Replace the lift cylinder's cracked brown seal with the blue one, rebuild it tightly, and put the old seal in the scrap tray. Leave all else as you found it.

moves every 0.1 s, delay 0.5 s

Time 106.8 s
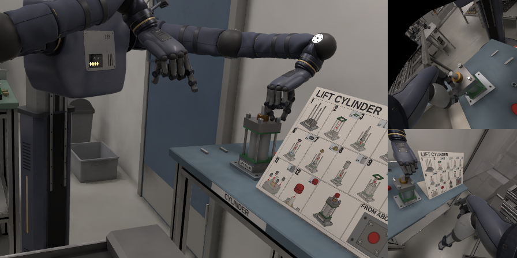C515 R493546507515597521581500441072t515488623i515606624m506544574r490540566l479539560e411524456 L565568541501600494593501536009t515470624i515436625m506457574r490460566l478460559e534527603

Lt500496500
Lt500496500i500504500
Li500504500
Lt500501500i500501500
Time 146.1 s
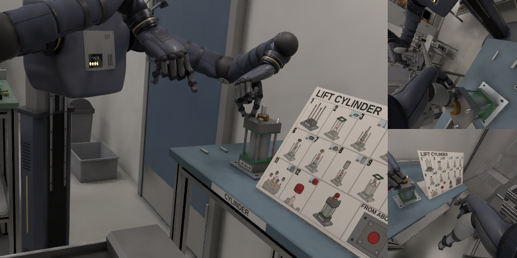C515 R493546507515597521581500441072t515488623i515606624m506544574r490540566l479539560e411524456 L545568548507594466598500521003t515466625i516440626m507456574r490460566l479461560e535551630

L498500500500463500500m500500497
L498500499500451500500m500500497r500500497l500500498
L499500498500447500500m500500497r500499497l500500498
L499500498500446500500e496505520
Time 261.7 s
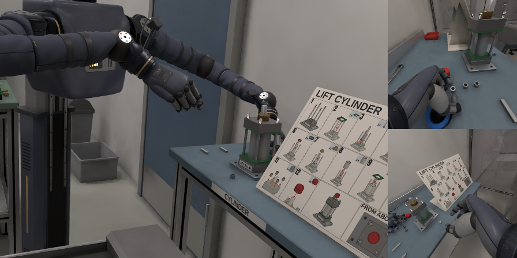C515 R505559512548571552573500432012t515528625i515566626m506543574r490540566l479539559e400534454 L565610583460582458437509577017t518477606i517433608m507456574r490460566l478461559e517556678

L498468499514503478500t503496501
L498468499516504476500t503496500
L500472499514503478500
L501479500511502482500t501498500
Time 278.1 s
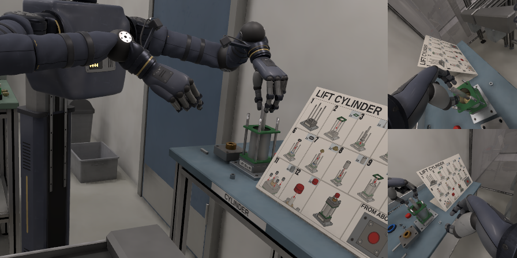C515 R505559512548571552573500432012t515528625i515566626m506543574r490540566l479539559e400533454 L555563544504600492455509589027t514474624i524432625m506432625r490460566l479461559e536543645

Lt500494500i500505500m500505500
Lt500495500i500505500m500505500
Lt500496500i500505500m500505500
Lt500500499i500505500m500505500
Lt500501500i500505500m500505500
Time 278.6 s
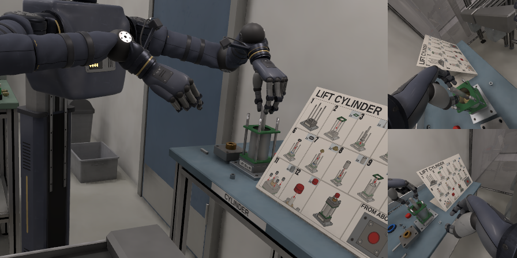C515 R505559512548571552573500432012t515528625i515566626m506543574r490540566l479539559e400533454 L555564544504600492455509589022t515471625i524434625m506434625r490460566l479461559e536543645

Li500505500m500505500
Lm500500499
Lt500494498i499501499m500501499
Lt501489497i499502498m500503498r500500498l500500498
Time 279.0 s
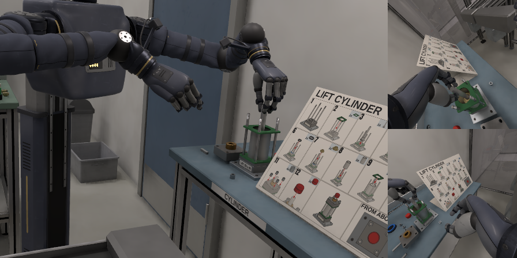C515 R505559512548571552573500432012t515528625i515566626m506543574r490540566l479539559e400533454 L555564544504600492455509589011t515466625i524440625m506441625r490460566l479461559e536543645

Lt501491497r500500497l501500497
Li499504499
Lm500504498r500500497l501499497
Lr500500497
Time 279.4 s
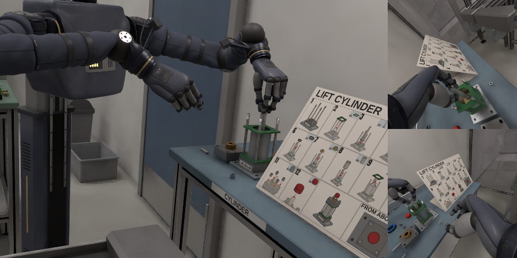C515 R505559512548571552573500432012t515528625i515566626m506543574r490540566l479539559e400533454 L555564544504600492455509589010t515469625i524444626m506443625r490460566l479461559e536543645

Ll500500498
Lm500504499r500500497l500500498
L500498500
L500496500
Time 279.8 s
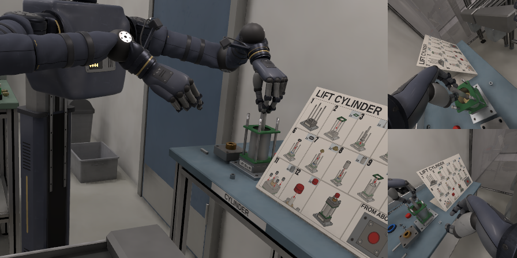C515 R505559512548571552573500432012t515528625i515566626m506543574r490540566l479539559e400533454 L555564544504600492455509589008t515466624i524443625m506443625r490460563l479461556e536543645

L499493500r500499498l500499498
L499489500
L499484500t500491497i499505498m499505497
L499479500t500490497m499506497r499499499l500499499
L499476500t500489497
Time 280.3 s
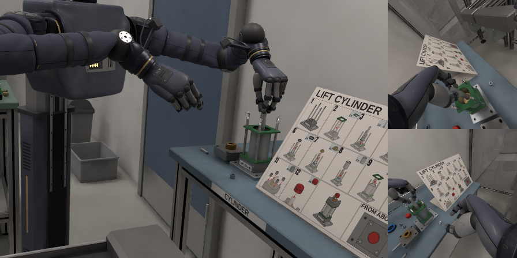C515 R505559512548571552573500432012t515528625i515566626m506543574r490540566l479539559e400533454 L555564544504600492455509589008t515466624i524443626m507443625r490460559l479460553e536543645

L499475500t501489497i499505498r500499499
L499474501r500499499
L500474501
L500474501
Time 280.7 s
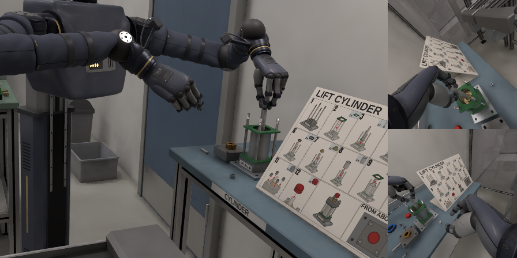C515 R505559512548571552573500432012t515528625i515566626m506543574r490540566l479539559e400533454 L555559544504600492455509589008t515466624i524444625m506443625r490459557l478459552e536541644

L499474500e502484494
L499472500
L499469500
L499469500
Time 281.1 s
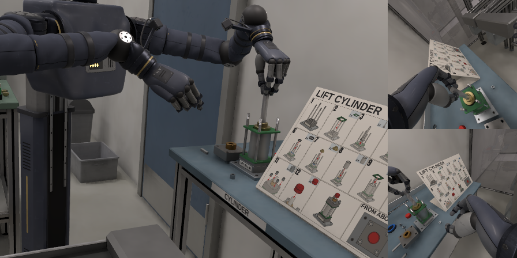C515 R505559512548571552573500432012t515528625i515566626m506543574r490540566l479539559e400533454 L555550544504600492455509589007t515466624i524444625m506443625r490458556l478458551e537537642

L499474502
L497482505
L494491509
L490497515
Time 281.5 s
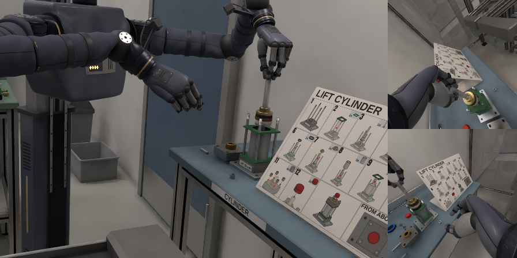C515 R505559512548571552573500432012t515528625i515566626m506543574r490540566l479539559e401534454 L555537544504600492455509589007t515466624i524444625m506443625r490458556l478458551e538530639

L486498521
L482498526
L480499529
L480502530e495501530
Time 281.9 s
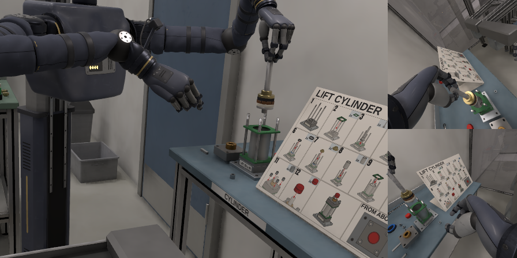C515 R505559512548571552573500432012t515528625i515566626m506543574r490540566l479539559e401534454 L554528545504600492455509589007t515466624i524444625m506443625r490458556l478458551e538526637

L481505528
L484511523
L488517517
L493523510
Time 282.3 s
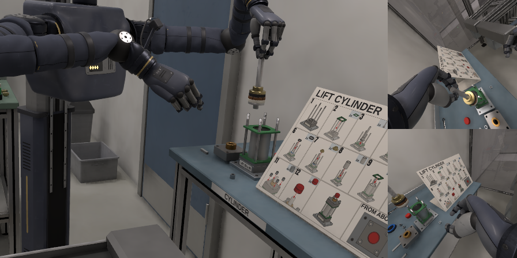C515 R505559512548571552573500432012t515528625i515566626m506543574r490540566l479539559e401534454 L549528553504600492455509589007t515466624i524444625m506443625r490458556l478458551e537527645

L496530505
L498533502
L499532501
L499529500
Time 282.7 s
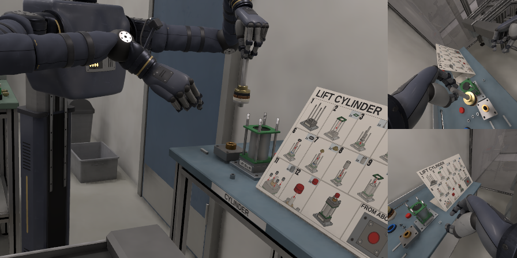C515 R505559512548571552573500432012t515528625i515566626m506543574r490540566l479539559e400533454 L540532565504600492455509589007t515466624i524444625m506443625r490458556l478458551e533530660

L500524500
L499518500
L499511500
L500505500
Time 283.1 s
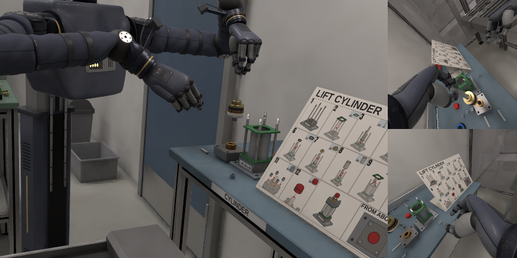C515 R505559512548571552573500432012t515528625i515566626m506543574r490540566l479539559e400533454 L538546567504600492455509589007t515466624i524444625m506443625r490458556l478458551e530535666

L500501501
hold
hold
hold
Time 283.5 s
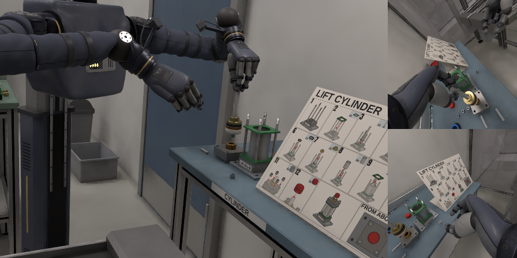C515 R505559512548571552573500432012t515528625i515566626m506543574r490540566l479539559e400533454 L538556567504600492455509589007t515466624i524444625m506443625r490458556l478458551e529539668

Lt500490497m500506497r500499500
hold
hold
hold
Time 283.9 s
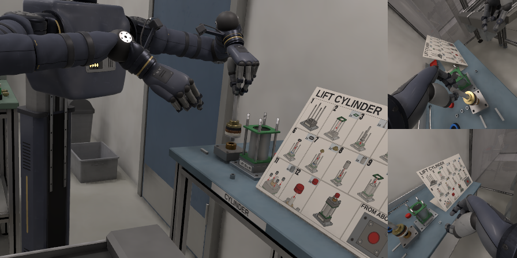C515 R505559512548571552573500432012t515528625i515566626m506543574r490540566l479539559e400533454 L538557567504600492455509589007t515466624i524444625m506443625r490458556l478458551e528539669

L499499500
L499500499
L499501499
L499501499
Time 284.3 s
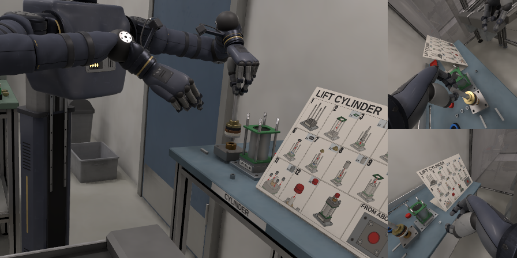C515 R505559512548571552573500432012t515528625i515566626m506543574r490540566l479539559e400533454 L538557567504600492455509589007t515466624i524444625m506443625r490457556l478458551e528539669

L499502499
L499502499
L498501500
L499501500
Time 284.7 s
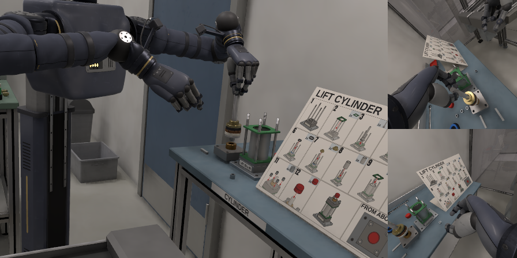C515 R505559512548571552573500432012t515528625i515566626m506543574r490540566l479539559e400533454 L538557567504600492455509589007t515466624i524444625m506443625r490457556l478458551e528539668

L499501500
L500501500
L500502500
L500504500
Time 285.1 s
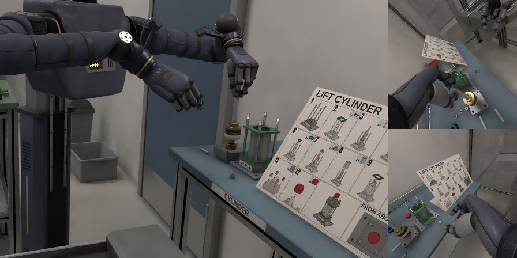C515 R505559512548571552573500432012t515528625i515566626m506543574r490540566l479539559e400533454 L538559567504600492455509589007t515466624i524444625m506443625r490457556l478458551e528540668

L499505501
L499505501
L500505500
hold
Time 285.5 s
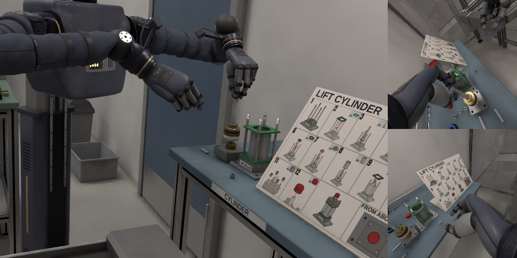C515 R505559512548571552573500432012t515528625i515566626m506543574r490540566l479539559e400533454 L538560566504600492455509589007t515466624i524444625m506443625r490457556l478458551e528540668

hold
L500503500
L499501500
L500499500
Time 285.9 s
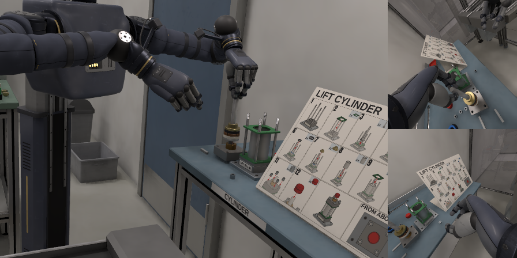C515 R505559512548571551573499432012t515528625i515566626m506543574r490540566l479539559e400533454 L538560567505600492455510589007t515466624i524444625m506444625r490457556l478458551e528540669

L500498500
L500496500
L499495501
L499493500
L499493500
